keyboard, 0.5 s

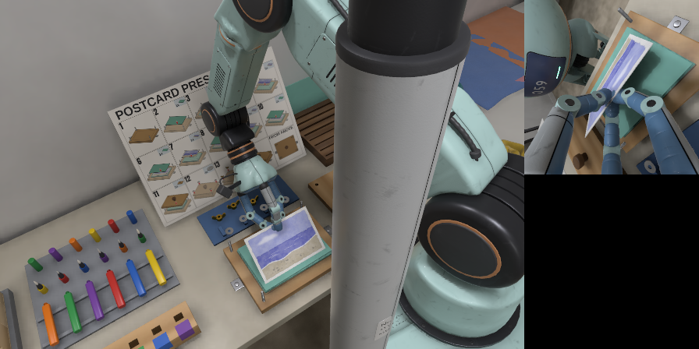R -27 682 466, 36 71 -61, -36 71 61, 0, tips 0 -8 146, 6 4 146, -6 4 146. Base. Camera 1559, -6 75 66, 100 8 0

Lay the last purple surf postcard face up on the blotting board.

> a9 f37 w15
